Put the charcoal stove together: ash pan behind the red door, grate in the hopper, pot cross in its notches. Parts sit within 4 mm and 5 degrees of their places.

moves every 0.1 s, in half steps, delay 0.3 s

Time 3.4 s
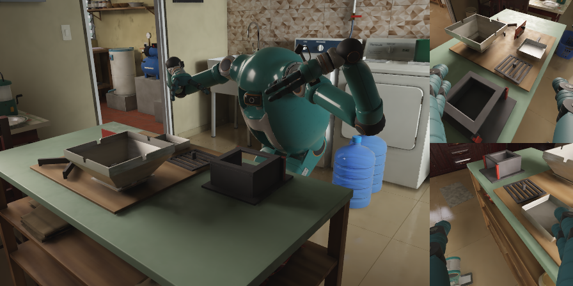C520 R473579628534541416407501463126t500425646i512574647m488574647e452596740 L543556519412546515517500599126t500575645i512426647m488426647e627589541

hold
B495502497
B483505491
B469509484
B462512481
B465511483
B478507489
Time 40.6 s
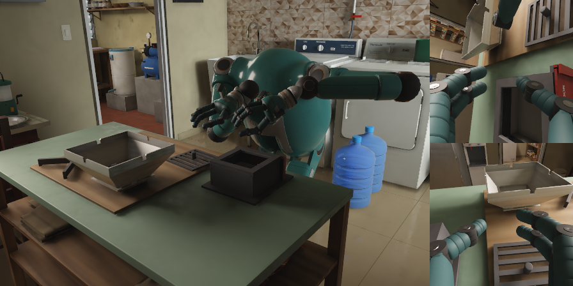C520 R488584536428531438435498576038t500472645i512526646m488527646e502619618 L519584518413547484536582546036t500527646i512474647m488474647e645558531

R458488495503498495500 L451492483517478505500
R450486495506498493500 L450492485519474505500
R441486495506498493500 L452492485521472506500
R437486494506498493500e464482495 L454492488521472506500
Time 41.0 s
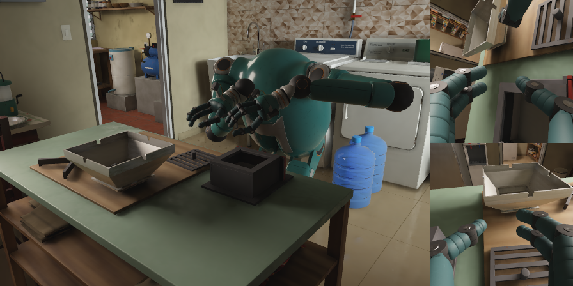C520 R483583536428533438434498575038t500472645i512526646m488527646e500618618 L513583516414547480530579553036t500527646i512474647m488474647e637567527

R436486494506496493500 L458494487521474506500
R435484495506496491500 L460494487521474506500
R436486494506496491500 L461496490521472506500
R436486494506496491500 L461496490521472506500
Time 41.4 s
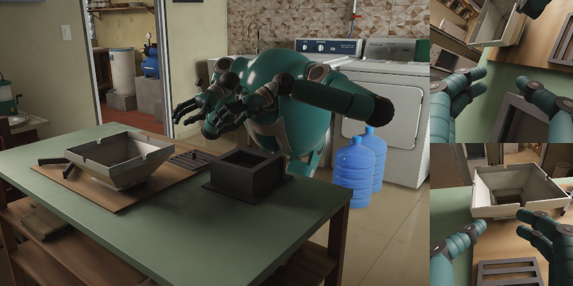C520 R471580535431539439433498574038t500472645i512526646m488527646e494614616 L502582513417547470515570570036t500527646i512474647m488474647e622576522

R436488494506496491500 L462496488519472505500
R436488494506496493500 L464496488519472505500
R436490494508496494500 L464496488521474506500
R434492493508498492500e462464496 L464494488521474507500
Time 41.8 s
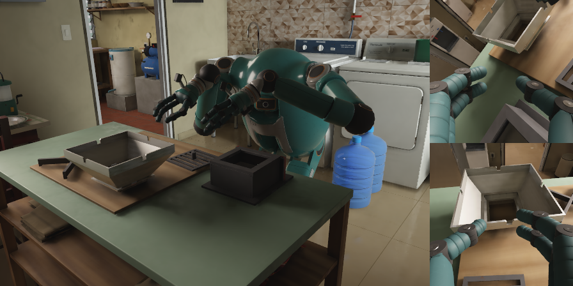C520 R458577533435545439431498572038t500472645i512526646m488527646e488609614 L495581510421549463499559581036t500527646i512474647m488474647e607581521

R436492492506498491500 L464496488521472507500
R434492491506496491500 L462498488521472506500
R434494491506496491500 L462498488521474506500
R434498491506496491500 L462496488521474506500
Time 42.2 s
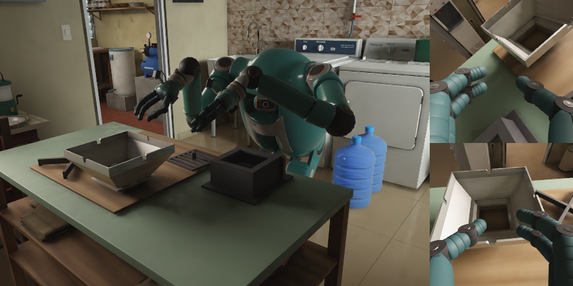C520 R442574532440554440429498570038t500472645i512526646m488527646e480602613 L486580507429553454476543587036t500527646i512474647m488474647e593582522

R436502492506496493500 L460496486521472506500
R435504489506496493500 L458498485521472506500
R437510488506498493500 L456500486519474505500
R443514489506498493500 L455500484519474505500
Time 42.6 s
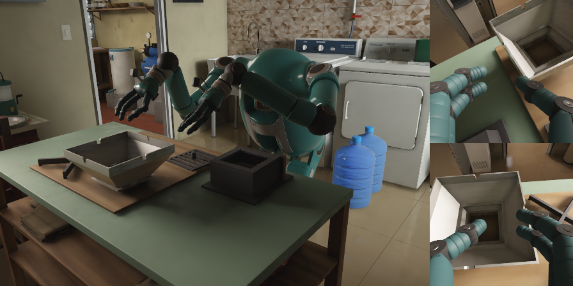C520 R428573529446561442427500568038t500472645i512526646m488527646e474593612 L478580504437559450457527586036t500527646i512474647m488474647e579581524

R451520489505498495500 L453502482521474506500
R463524490503498497500 L451508481519476505500e445472527
R473526491503498497500 L453514482517478506500e455468523
R484522492 L465516485511484505500e468476519
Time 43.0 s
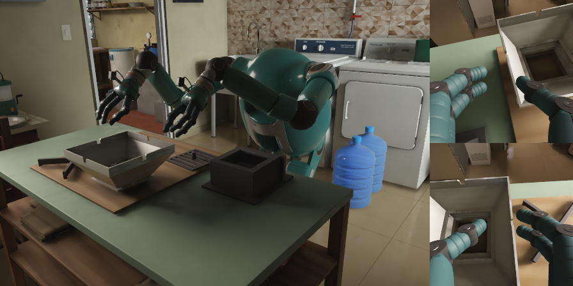C520 R414576527451567444425500566038t500472645i512526646m488527646e468584612 L468580501445565447439512578036t500527646i512474647m488474647e565578529

R493516494501500498500 L478518488508490502500e480484511
R499510498 L492512492504494501500
hold
hold
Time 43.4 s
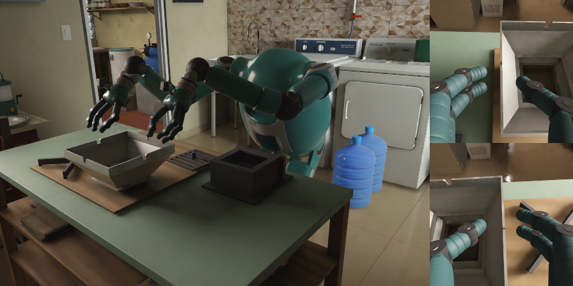C520 R408580525453569445424501565038t500472645i512526646m488527646e466580612 L459583497451569447427501568036t500527646i512474647m488474647e555571535

hold
L500502500
hold
hold
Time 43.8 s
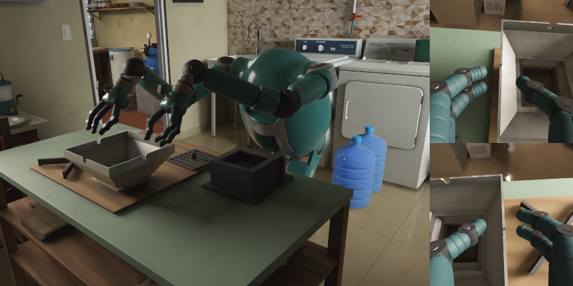C520 R407582525454570445424501565038t500472645i512526646m488527646e466580612 L457585496453570447425499566036t500527646i512474647m488474647e554570535

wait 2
R495516495502500501500t500504500i500495500m500496500 L497518497501500498500t500495500i500505500m500506500
R490532489 L493536494
R488538489t500504500m500496500 L492542492501500498500t500495500i500505500m500506500
R488536489t500504500i500495500m500496500 L490538489501500498500t500495500i500505500m500506500
R492530492t500504500i500495500m500496500 L492532490t500495500i500505500m500506500
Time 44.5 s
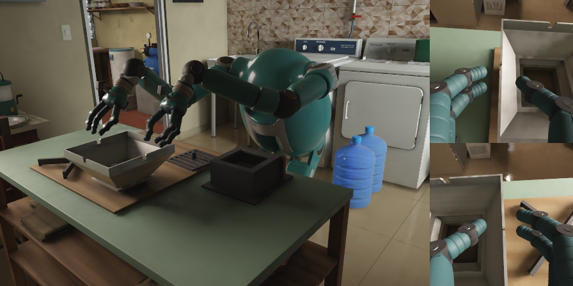C520 R407582524454570445424501565037t500472645i512526646m488527646e467580612 L457585496453570447425499566036t500527646i512474647m488474647e554571535

R495522495t500504500m500496500 L494524492t500495500i500505500m500506500
R497512497t500504500i500495500m500496500 L497512497t500495500i500505500m500506500
Rt500504500i500495500m500496500 Lt500495500i500505500m500506500
Rt500504500i500495500m500496500 L500500500t500495500i500505500m500506500
